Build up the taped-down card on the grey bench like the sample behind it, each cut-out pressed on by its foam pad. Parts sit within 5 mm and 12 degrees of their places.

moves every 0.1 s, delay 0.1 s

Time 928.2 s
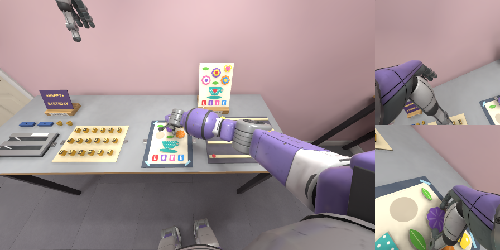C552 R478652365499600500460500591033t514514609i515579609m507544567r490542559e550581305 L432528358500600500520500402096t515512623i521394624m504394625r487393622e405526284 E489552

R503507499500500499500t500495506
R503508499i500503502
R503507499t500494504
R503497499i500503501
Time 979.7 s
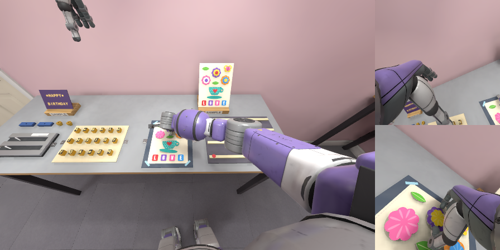C552 R478651364500600500498500600028t516517607i516578607m506543574r490540565e543579305 L432528358500600500520500402096t515512623i521394624m504394625r487393622e405526284 E489552

Rt500499500i500499500m500500501r500500501
R500497500t500496501i500503501m500500501r500500501
R500490500t500494501
R503484499t500497500
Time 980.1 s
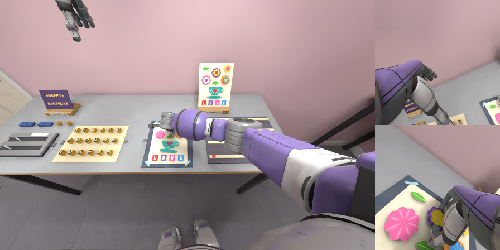C552 R478651364500600500498500600026t516519606i516576607m506543574r490540566e543579305 L432528358500600500520500402096t515512623i521394624m504394625r487393622e405526284 E489552

R507481498t500499500
R516481495e524493505
R525482491e533493504
R535485488e542495500
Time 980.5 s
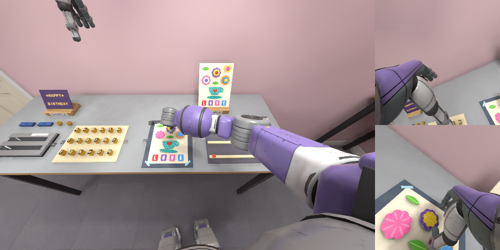C552 R482643363499600500498500600030t516516607i516578608m506543574r490540566e550577307 L432528358500600500520500402096t515512623i521394624m504394625r487393622e405526284 E489552

R545488485e550496496
R550491483e553495492
R551494482e552493488
R552497482e551491484
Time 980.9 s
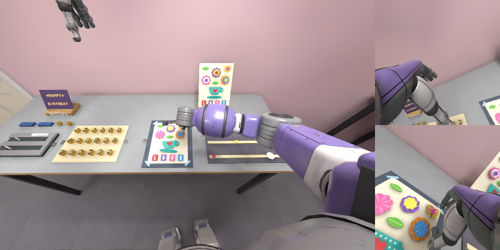C552 R499638357499600501498499600030t516516607i516578608m506543574r490540566e570575306 L432528358500600500520500402096t515512623i521394624m504394625r487393622e405526284 E489552

R552499482e548489481
R552501482e546488479
R552501482e544485477
R551501483499501500500e541482476
